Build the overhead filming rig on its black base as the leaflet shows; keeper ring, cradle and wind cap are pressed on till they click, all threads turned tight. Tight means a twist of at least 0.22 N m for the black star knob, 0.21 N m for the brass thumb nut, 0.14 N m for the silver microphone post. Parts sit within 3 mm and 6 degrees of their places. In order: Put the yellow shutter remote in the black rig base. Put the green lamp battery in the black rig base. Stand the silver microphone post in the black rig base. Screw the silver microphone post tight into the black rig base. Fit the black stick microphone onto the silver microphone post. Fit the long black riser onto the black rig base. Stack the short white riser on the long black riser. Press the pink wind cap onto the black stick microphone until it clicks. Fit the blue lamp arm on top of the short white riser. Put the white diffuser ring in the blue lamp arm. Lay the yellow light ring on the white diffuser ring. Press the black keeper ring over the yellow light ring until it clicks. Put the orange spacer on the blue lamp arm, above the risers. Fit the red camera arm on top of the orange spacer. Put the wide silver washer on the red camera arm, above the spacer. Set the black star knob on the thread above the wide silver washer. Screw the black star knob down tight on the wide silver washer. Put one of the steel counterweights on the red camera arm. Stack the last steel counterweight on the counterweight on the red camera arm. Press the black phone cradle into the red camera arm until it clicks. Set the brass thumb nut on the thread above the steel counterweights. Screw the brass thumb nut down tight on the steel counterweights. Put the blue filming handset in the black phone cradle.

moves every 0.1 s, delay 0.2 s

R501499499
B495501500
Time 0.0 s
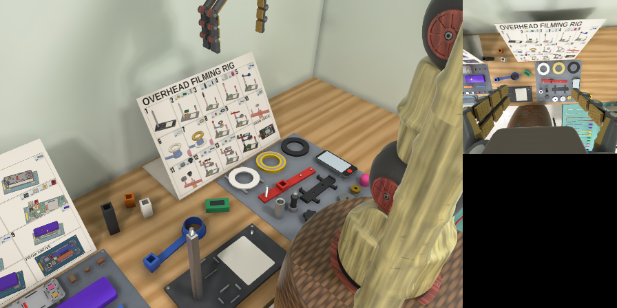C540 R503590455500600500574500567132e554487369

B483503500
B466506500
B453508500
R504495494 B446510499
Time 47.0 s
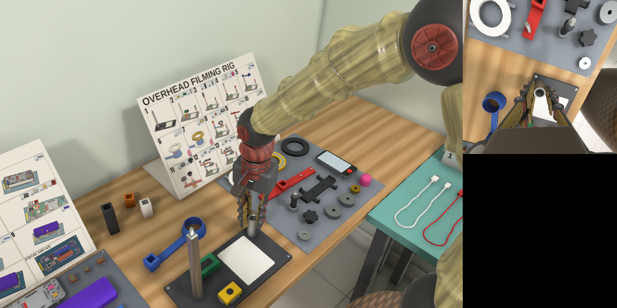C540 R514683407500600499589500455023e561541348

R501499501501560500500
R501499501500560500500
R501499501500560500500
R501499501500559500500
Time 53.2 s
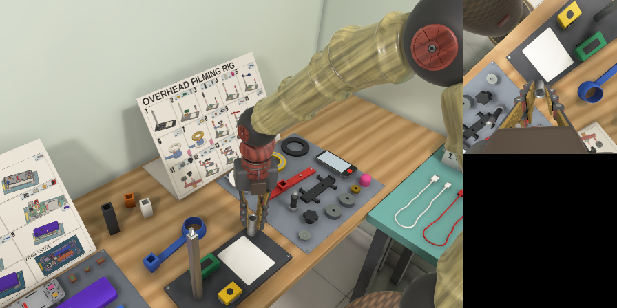C540 R514683407500600500400500499023e562541348

R500498500500560500500
R500498500500560500500
R500498500500560500500
R500498500500560500500
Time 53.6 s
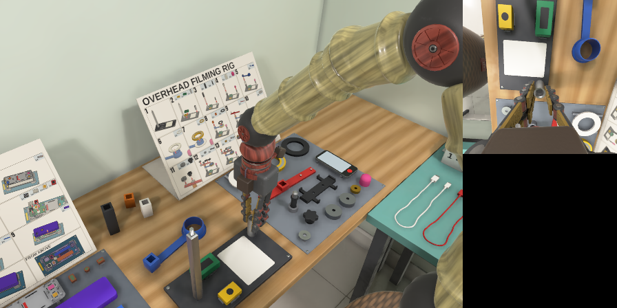C540 R514683407500600500431500573023e562541348

R500498500500560500500
R500498500500560501500
R500498500500560501500
R500498501500560501500
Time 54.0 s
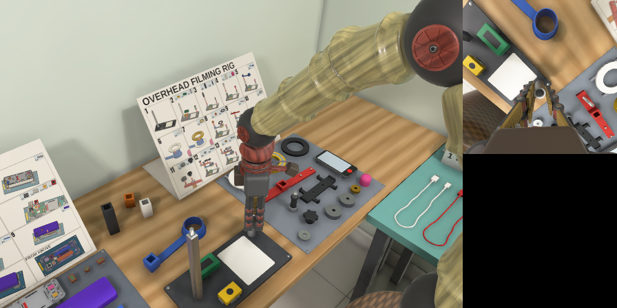C540 R514683407500600500497500600023e561541348

R500498501500560501500
R500498501500560501500
R500498501500560501500
R500498501500560501500
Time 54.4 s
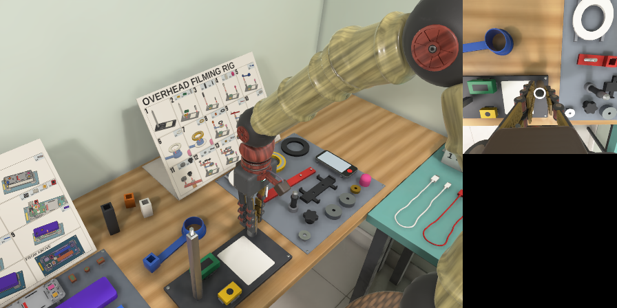C540 R514683407501600500572500570023e561541348

R500498501500560501500
R500498501500560501500
R500498501500560501500
R501498501500560501500
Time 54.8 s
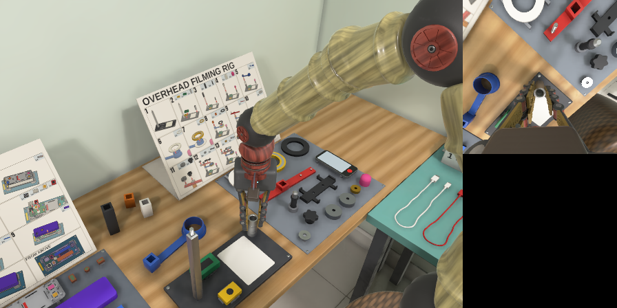C540 R514683407501600500599499484023e561541348

R501498501500560500500
R501498501501560500500
R501498501501560500500
R501498501500560500500
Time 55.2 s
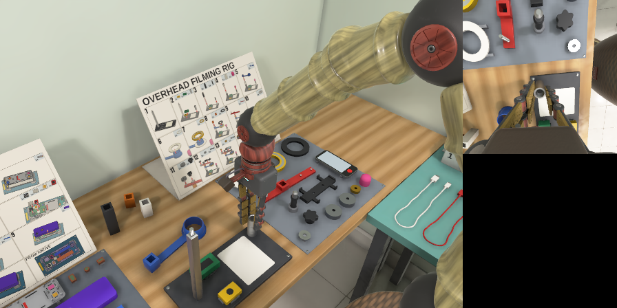C540 R514683407500600499555499417023e561541348

R501498501500560500500
R501498501500560500500
R501498501500546500500
R501498500500523500500
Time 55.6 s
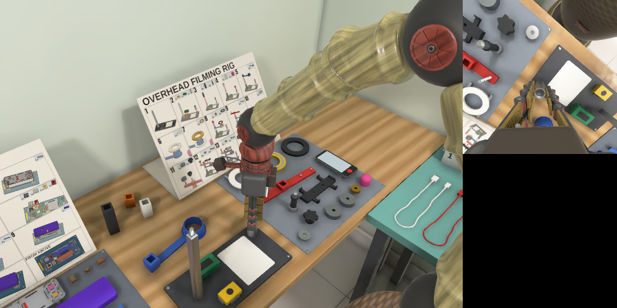C540 R513683407500600499476499403023e561541348

R501498500500506500500
hold
hold
R501498500500500500510
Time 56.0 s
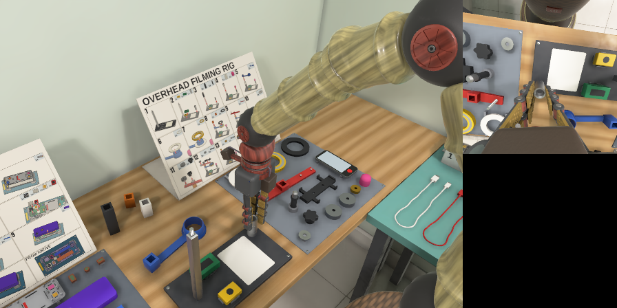C540 R513683407500600500439500421023e561541348

R501498500500500500509
hold
hold
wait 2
R502499500500495500500
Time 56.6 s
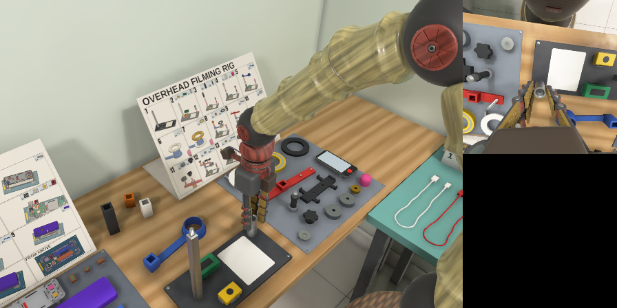C540 R513683407500600500439500421032e561541348

R501499500500475500500
R501499500500454500500
R501499499500442500500
R501499499500440500500
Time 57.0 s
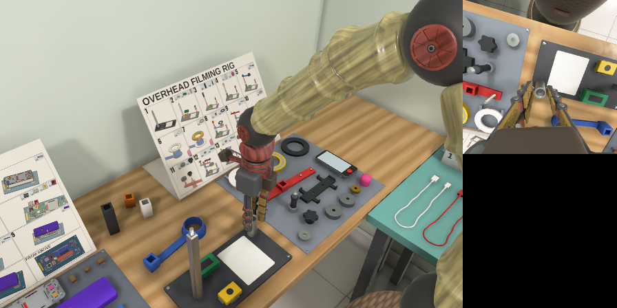C540 R514683407500600500449500414032e561541348

R501498499500440501500
R501498500500440501500
R502498500500440500500
R502499500501440500500
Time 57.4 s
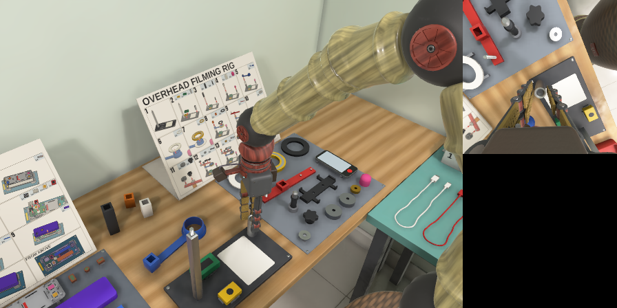C540 R513683407500600500537500407032e561541348

R501499500501440500500
R501499500500440500500
R501498500500440500500
R501499500500441500500
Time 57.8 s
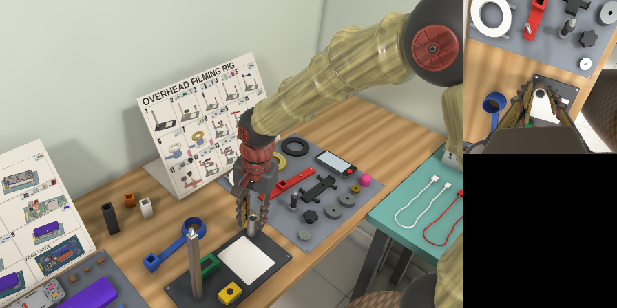C540 R514683407500600500594500465032e562541348

R501499500500441500500
R501499500500440500500
R501498500500440500500
R501498499500440500500
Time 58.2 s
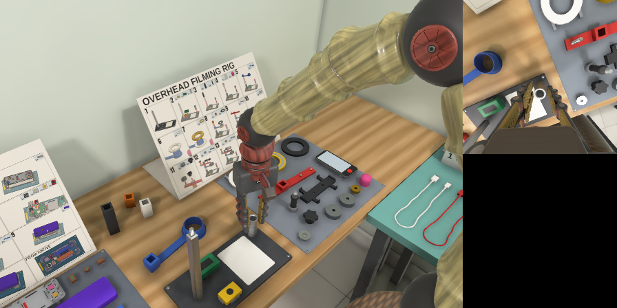C540 R514683407500600500589500545032e561541348

R501498499500440500500
R501499500500440500500
R501499500500440500500
R501499500500440501500
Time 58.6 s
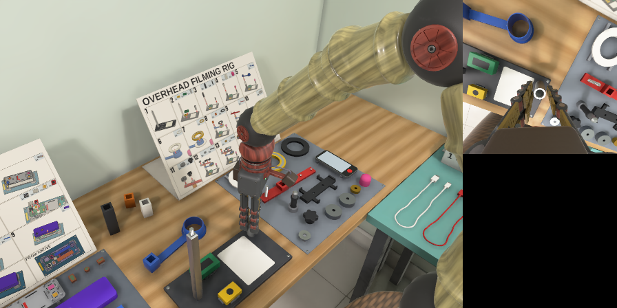C540 R514683407500600500537500593032e561541348

R501498500500440501500
R501498500501440500500
R501498500501440500500
R501499499500440500500
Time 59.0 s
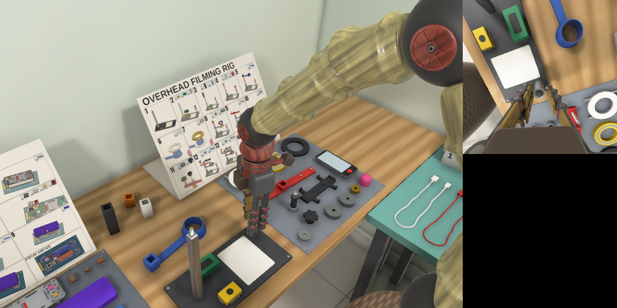C540 R514683407500600499447500585032e561541348

R501499499500441500500
R501499500500441500500
R501498500500440501500
R501498500500445501500
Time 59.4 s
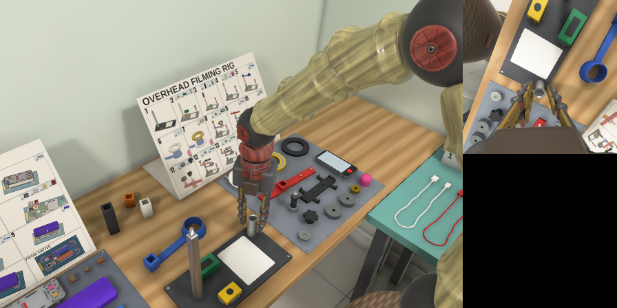C540 R513683407500600500402500519032e561541348

R501498500500465500500
hold
R501499500500498500500
hold
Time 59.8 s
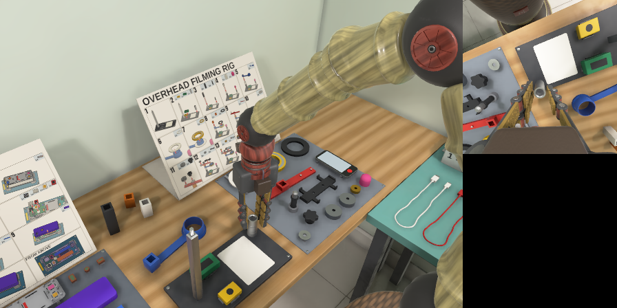C540 R513683407500600500409500458032e561541348

hold
R501498499500501500485
hold
hold
R501499500
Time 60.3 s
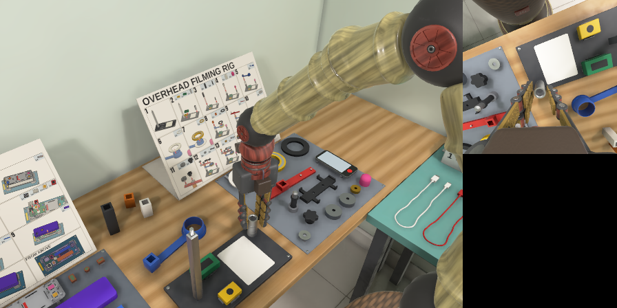C540 R514683407500600500409500458032e561541348

hold
hold
hold
hold
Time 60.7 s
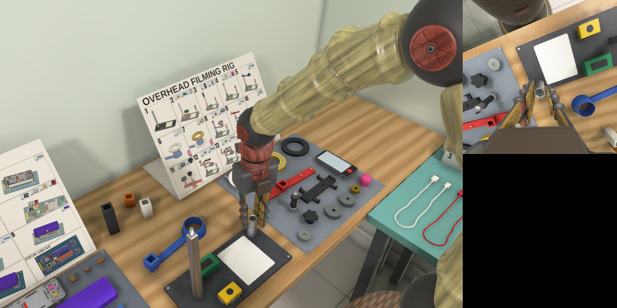C540 R513683407500600500409500459025e561541348

hold
R501498500500500501490
hold
R501498500500514500500
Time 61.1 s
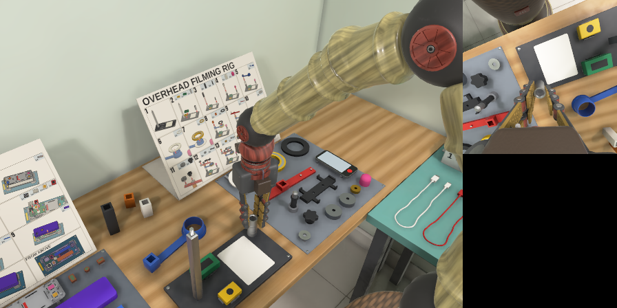C540 R514683407500600499409500459023e561541348

R501498500500536500500
R501498500500553500500
R501498500500559500500
R501498500500560500500
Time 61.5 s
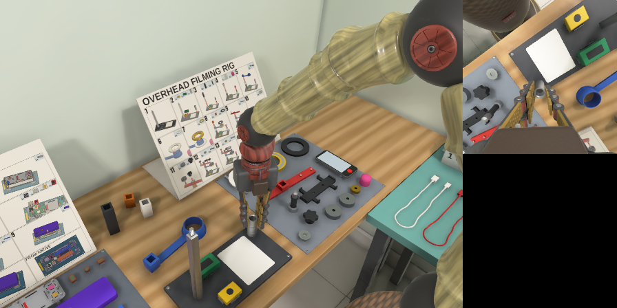C540 R514683407500600500401500488023e561541348

R501498500500560500500
R500498500500560500500
R500499500500560500500
R500498500500560500500
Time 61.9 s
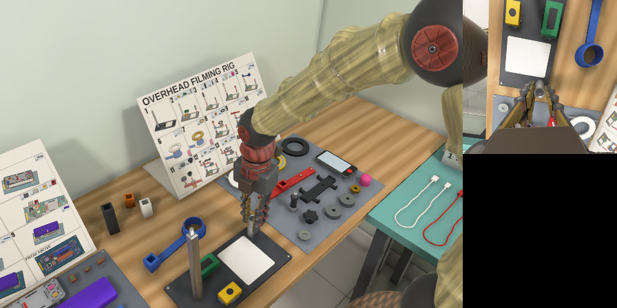C540 R514683407500600500424500565023e562541348

R500498500500560500500
R500498500500560501500
R500498500500560501500
R500499501500560501500
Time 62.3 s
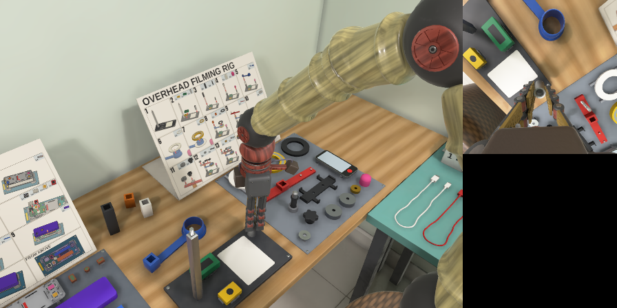C540 R514683407501600500497500600023e561541348

R500499501500560501500
R500498501500560501500
R500498501500560501500
R500498501500560501500
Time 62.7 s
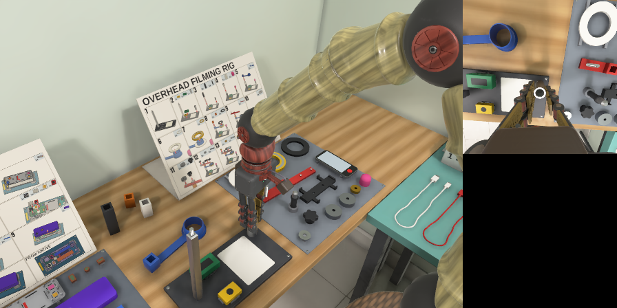C540 R514683407500600500572500570023e561541348

R500498501500560501500
R500498501500560501500
R500499501500560501500
R501499501500560501500
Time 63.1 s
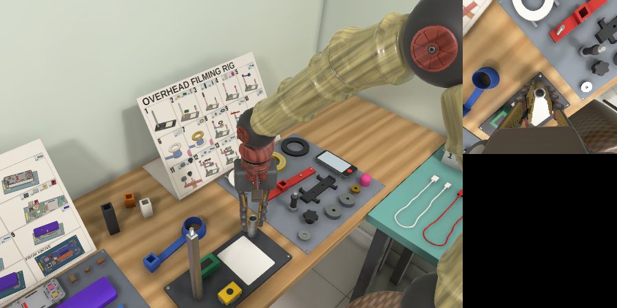C540 R514683407501600500600499495023e561541348

R501498501500560501500
R501498501500560501500
R501498501500560500500
R501499501500560500500
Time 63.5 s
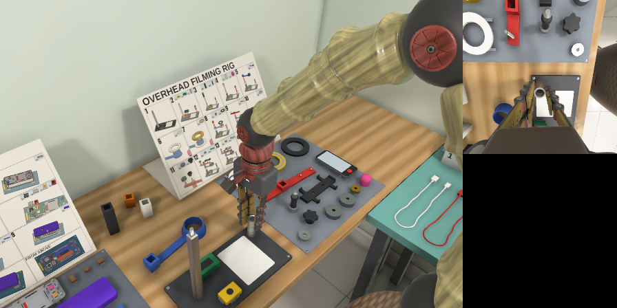C540 R513683407500600499563499423023e561541348

R501499501500560500500
R501499501500560500500
R501498501500559500500
R501498500500545500500
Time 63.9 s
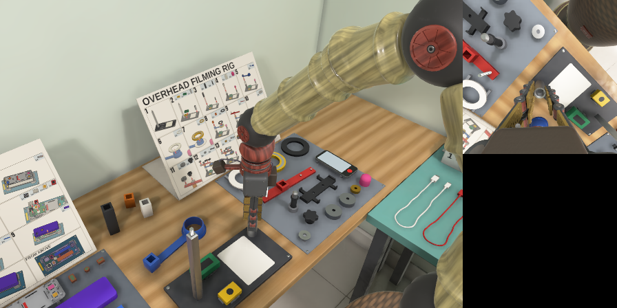C540 R513683407500600499496499400023e561541348

R501498500500523500500
hold
R501498500500501500500
hold
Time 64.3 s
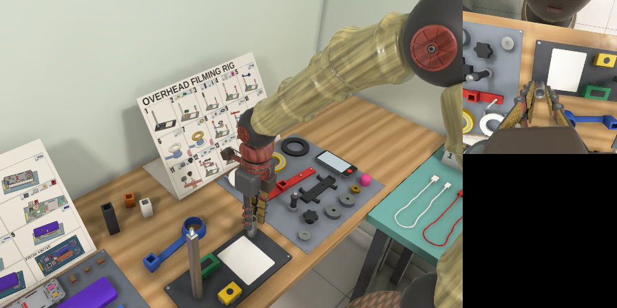C540 R513683407500600500440500420023e561541348

hold
R501498500500500500510
R501498500500500500509
hold
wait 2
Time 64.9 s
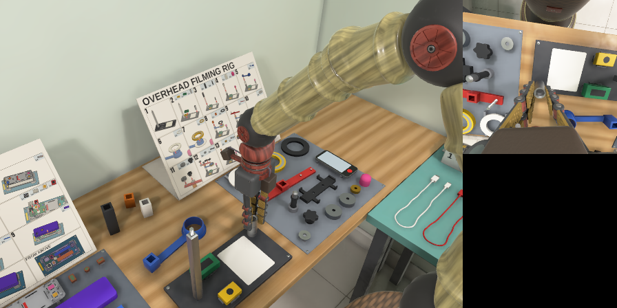C540 R513683407500600500439500421023e561541348

hold
R502499500500495500500
R502499500500475500500
R501499500500455500500
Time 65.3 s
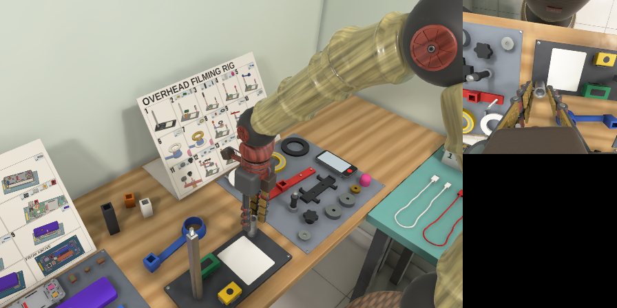C540 R513683407500600500439500421033e561541348

R501499499500445500500
R501499499500443500500
R501499499500442500500
R501498500500442501500
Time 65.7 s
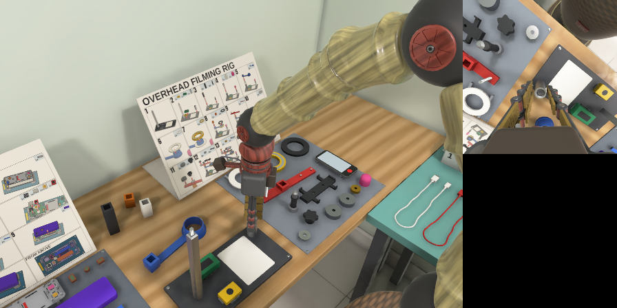C540 R513683407500600500485500401032e561541348

R501498500500442501500
R501498500500443500500
R501499500501443500500
R501499500501442500500
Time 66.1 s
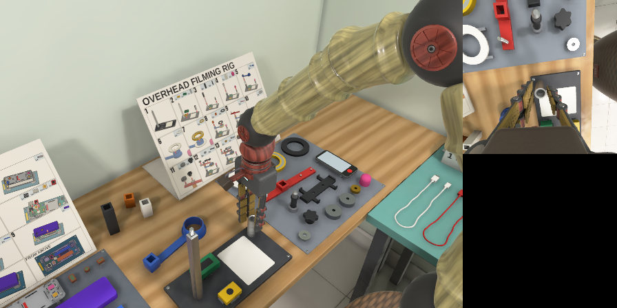C540 R513683407500600500560500420032e561541348

R502499500500442500500
R501498500500442500500
R501498500500443500500
R501498500500443500500
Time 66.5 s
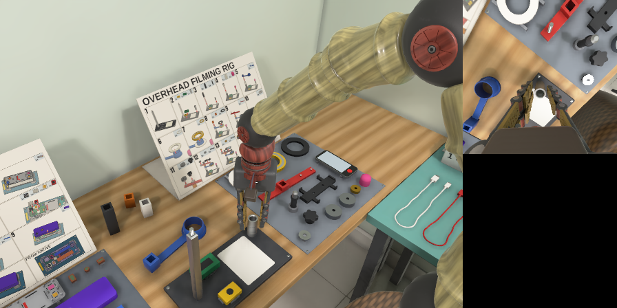C540 R514683407500600500599500488032e561541348

R501499499500442500500
R501499500500442500500
R501499500500442500500
R501498500500443500500
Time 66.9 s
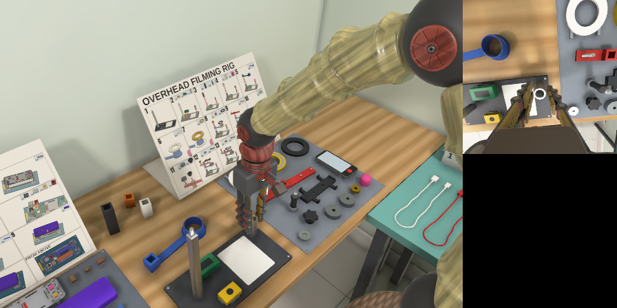C540 R513683407500600500572500570032e561541348

R501498500500443500500
R501498499501442501500
R501499499501442501500
R501499499500442500500
